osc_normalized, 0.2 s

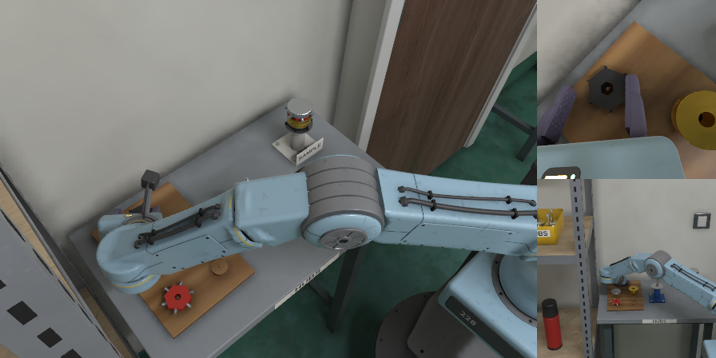R 492 -555 46, -49 -64 -59, -80 60 0, 60. Camera 650 -51 805, -39 -45 -80, -75 66 0

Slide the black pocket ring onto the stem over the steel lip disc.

[0.000, -0.025, -0.051, 0.000, 0.000, 0.000, -0.67]
